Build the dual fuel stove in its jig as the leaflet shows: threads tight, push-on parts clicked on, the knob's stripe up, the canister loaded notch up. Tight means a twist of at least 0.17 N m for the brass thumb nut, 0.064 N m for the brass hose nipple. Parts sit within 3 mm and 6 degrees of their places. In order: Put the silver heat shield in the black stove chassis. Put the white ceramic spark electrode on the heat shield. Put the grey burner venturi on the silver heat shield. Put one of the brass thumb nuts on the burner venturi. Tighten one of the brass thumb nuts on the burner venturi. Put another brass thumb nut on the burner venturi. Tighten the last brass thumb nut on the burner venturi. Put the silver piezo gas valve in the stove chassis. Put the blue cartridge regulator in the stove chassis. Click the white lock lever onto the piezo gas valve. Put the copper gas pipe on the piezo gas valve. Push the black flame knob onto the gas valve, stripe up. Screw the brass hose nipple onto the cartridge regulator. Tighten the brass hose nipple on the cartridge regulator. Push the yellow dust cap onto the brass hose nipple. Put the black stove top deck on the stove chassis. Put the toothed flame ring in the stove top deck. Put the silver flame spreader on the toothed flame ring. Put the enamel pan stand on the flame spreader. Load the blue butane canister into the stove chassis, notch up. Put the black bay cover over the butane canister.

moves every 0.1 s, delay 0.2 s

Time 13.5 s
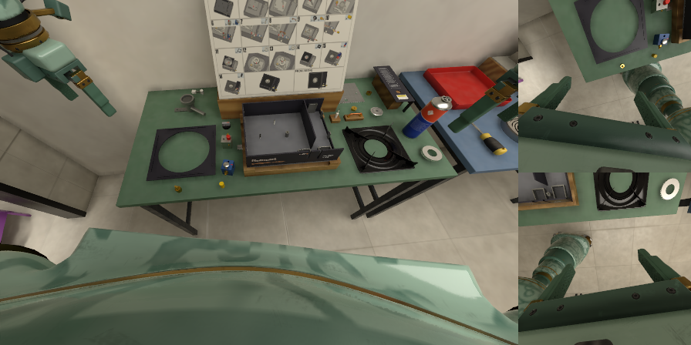C562 R609568315499600499597501525110e638529250 L408573333500600499591499457110e370532273 E505562

R500518499e501520501 L500518499e499520501
R500514499e501517502 L500515499e498517500
R500511499e501517503 L500511499e499517501
R500508499e501513502 L500507500e500513502
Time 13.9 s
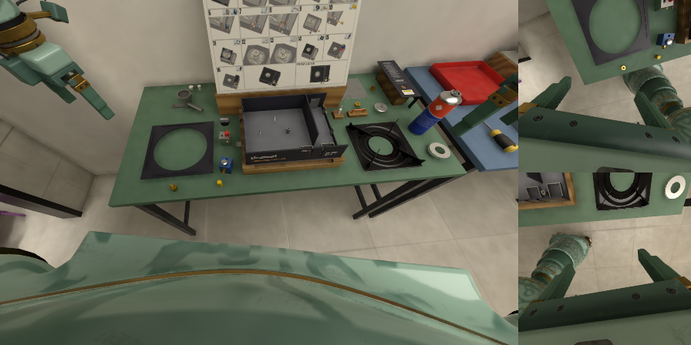C562 R609568312499600499597501525110e638530248 L408573330500600499590499457110e370533271 E505562

Re500506501 L500504500e499506500
R500501499 Le500502500
hold
hold
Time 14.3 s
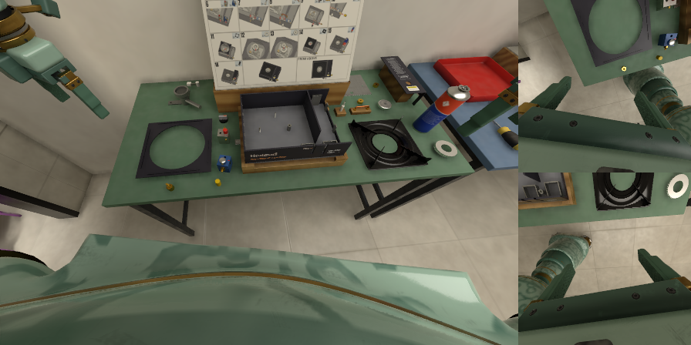C562 R609565310499600500597501525110e638530246 L407571329500600499591499458110e369533270 E505562

hold
hold
R500502500 L500502499
R500508500e500510502 L500508500e500510501
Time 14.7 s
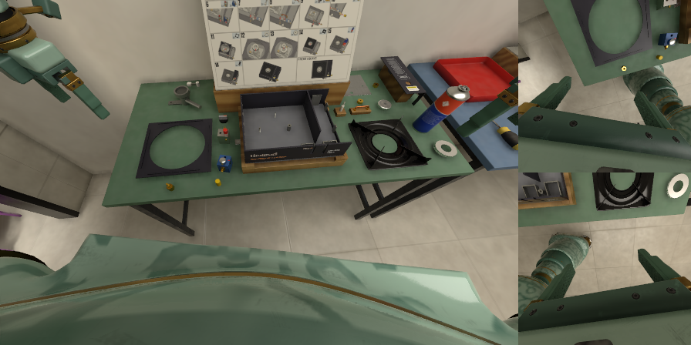C562 R609566310499600499597501525110e638530246 L407571329500600499591499458110e369533270 E505562

R500517500e501519503 L500517501e499520502
R500524501499500500500e501526503 L500524501e499526502
R500524501e502524502 L500524500e498524501
R500520499e502523502 L500520499e498523501
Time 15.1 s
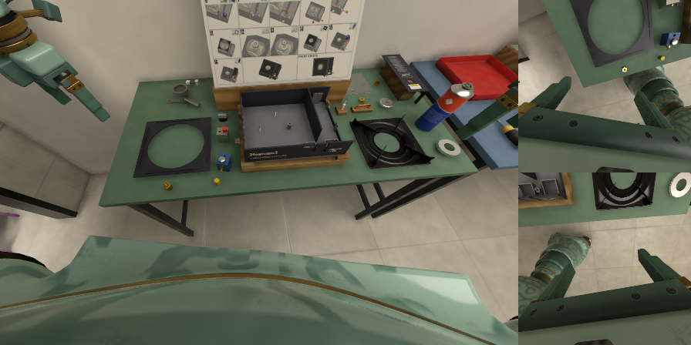C562 R609567309499600499597502525110e638531245 L407572327500600499590499457110e369534268 E505562

R500512498e501519501 L500512498e499519501
R500504499501500500500
hold
hold
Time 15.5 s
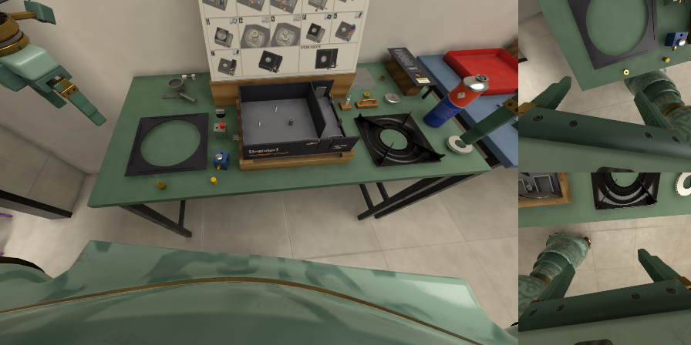C562 R608566306499600499597502525110e638531243 L407571324500600499591499458110e368535266 E505562

hold
R500500500
E498495
E490479
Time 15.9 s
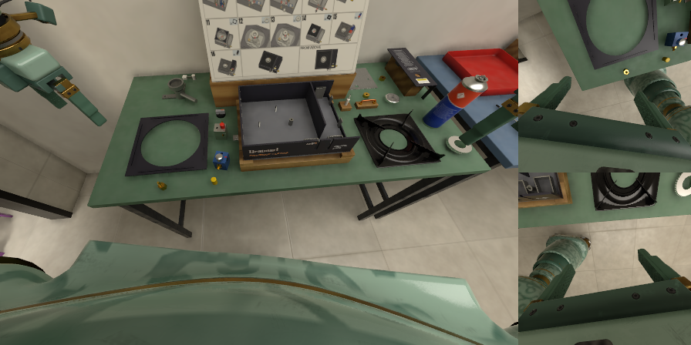C562 R609566306499600500597501525110e639532243 L407572325500600499591499458110e368535267 E505562

E481459
E477450
E482461
hold
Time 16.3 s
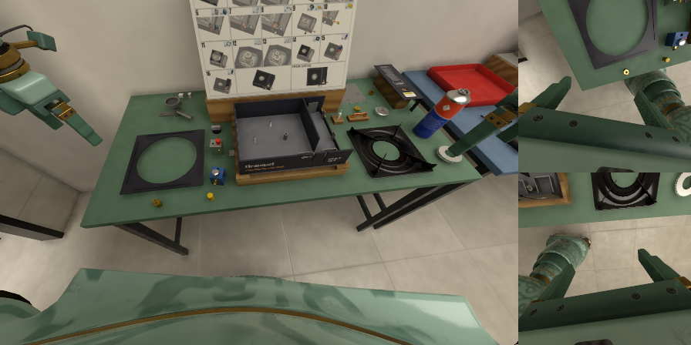C556 R605568309499600499596501529110e638534248 L403573319500600499592499462110e367537259 E503556

hold
hold
hold
hold
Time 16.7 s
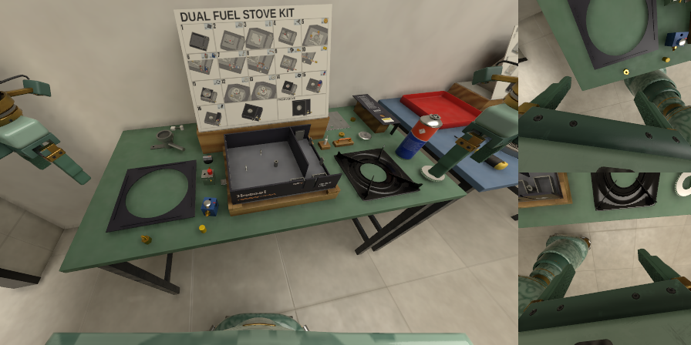C550 R601570313499600499594501534110e637535253 L399575312500600499594499466110e366539250 E500550

hold
hold
B502496504
B506489513
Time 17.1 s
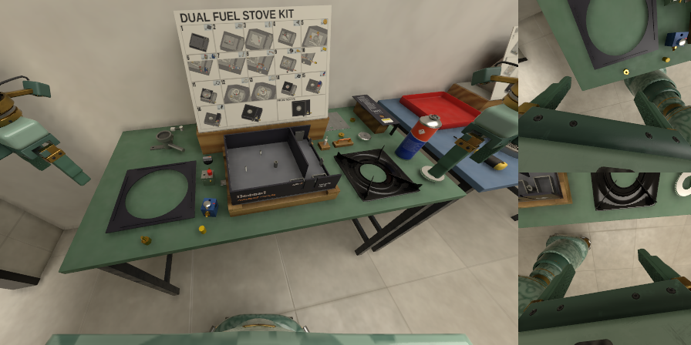C550 R601570313499600499594501534110e637535253 L399575312500600499594499466110e366539250 E500550

B510479523
B515471531
B519463540
B523457549
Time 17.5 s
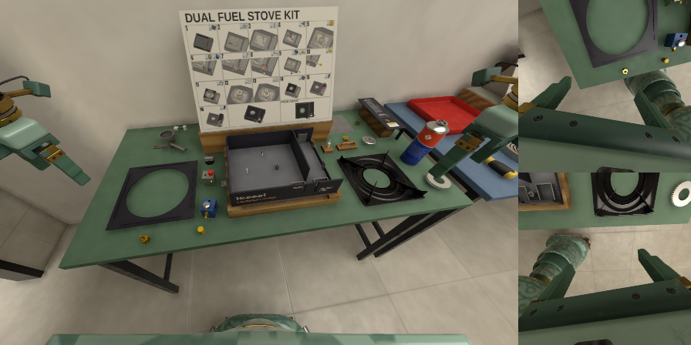C550 R601569313499600500594501534110e636535251 L399575312501600499594499466110e365539251 E500550

B527451555
B530446561
R501501501 B532442565
B533441567
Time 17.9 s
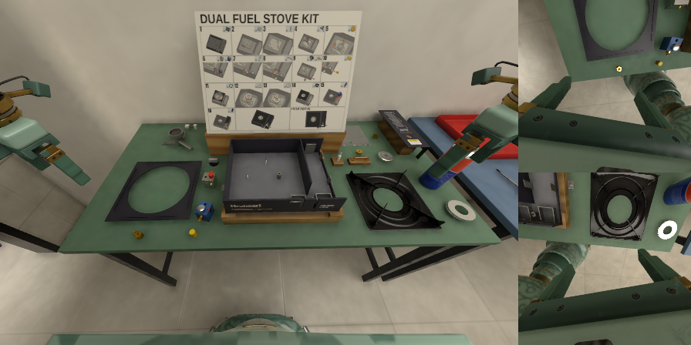C550 R601569313499600500594501534110e635536249 L399575312501600499594499466110e364539252 E500550

B534440568
B533441566
B531442564
B529447559
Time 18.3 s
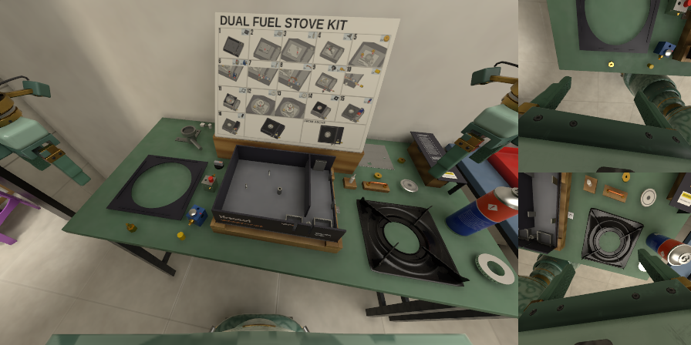C550 R601570313499600499594501534110e635536248 L399575312501600499594499466110e364539252 E500550

B526452554
B522458547
B518465539
B515473530
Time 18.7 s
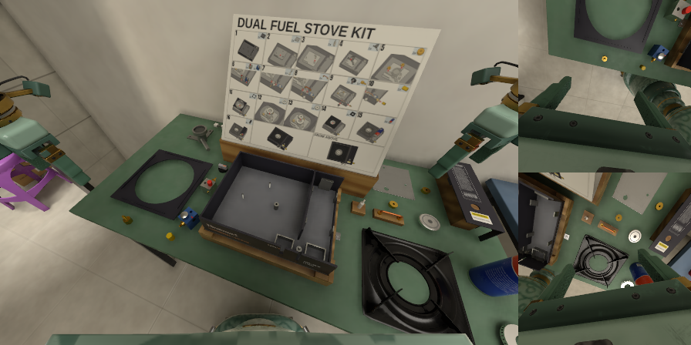C550 R601570313499600499594502534110e635535250 L399575312500600499594499467110e364539251 E500550

B510482519
B505491510
hold
hold
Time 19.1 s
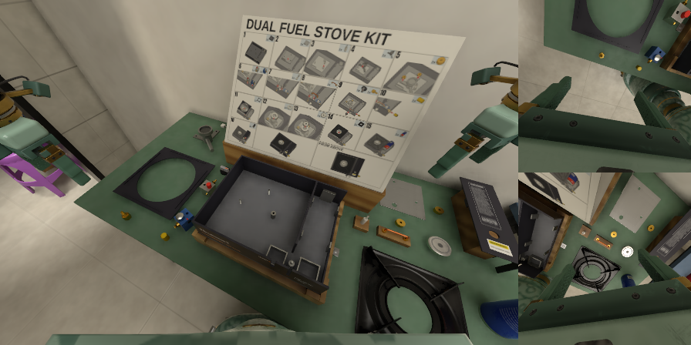C550 R601570313499600499594502534110e637535253 L399575312500600499594499466110e366539250 E500550

hold
hold
hold
hold
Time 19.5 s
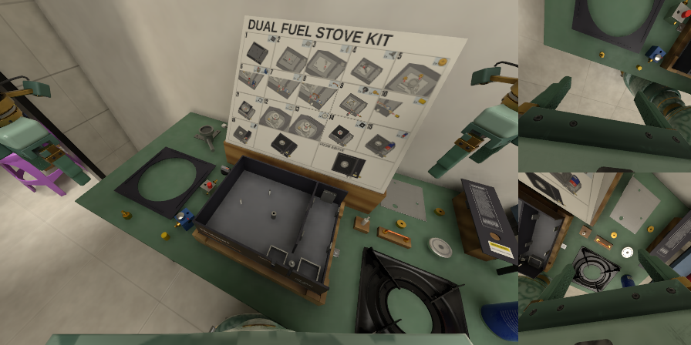C550 R601570313499600499594501534110e637535253 L399575312500600499594499466110e366539250 E500550

R502505498501496501474
R504513497502490502500
R508525496504482503500
R511533496505476504500
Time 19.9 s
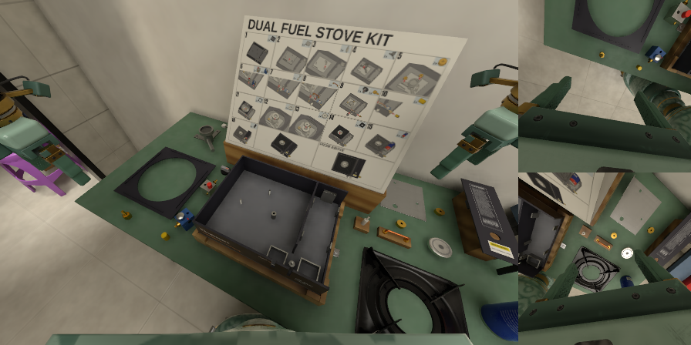C550 R602571313498600500593502538085e638536252 L399575312501600499594499466110e366539250 E500550

R513539500506472505500
R513542506507470505500
R513543516507470505500
R514543525507472505500
